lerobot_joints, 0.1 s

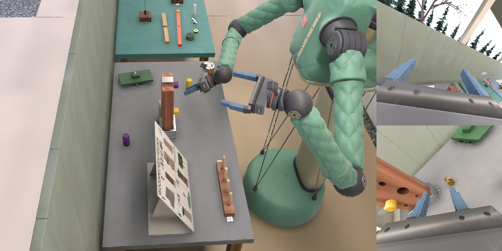R joints 33 31 -70 119 -15 -81 103, 681 -19 124, 86 0 -51, -24 -88 -40, 50. L joints 7 56 42 118 -86 62 0, 615 616 692, 89 -45 -7, -43 -88 22, 110. Torso joints 850. Camera 856 1574 1527, -8 -69 -72, -100 8 4
{"right_j1.pos": 33.4, "right_j2.pos": 31.4, "right_j3.pos": -70.3, "right_j4.pos": 118.7, "right_j5.pos": -15.1, "right_j6.pos": -81.4, "right_j7.pos": 102.8, "right_grip.pos": 45, "left_j1.pos": 6.8, "left_j2.pos": 56.1, "left_j3.pos": 42.0, "left_j4.pos": 118.2, "left_j5.pos": -86.0, "left_j6.pos": 61.9, "left_j7.pos": -0.2, "left_grip.pos": 100, "t1.pos": 849.7}

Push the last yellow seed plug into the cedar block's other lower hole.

{"right_j1.pos": 35.1, "right_j2.pos": 35.5, "right_j3.pos": -69.4, "right_j4.pos": 120.9, "right_j5.pos": -3.8, "right_j6.pos": -81.5, "right_j7.pos": 97.0, "right_grip.pos": 45, "left_j1.pos": 6.8, "left_j2.pos": 56.1, "left_j3.pos": 42.0, "left_j4.pos": 118.2, "left_j5.pos": -86.0, "left_j6.pos": 61.9, "left_j7.pos": -0.3, "left_grip.pos": 100, "t1.pos": 850.3}
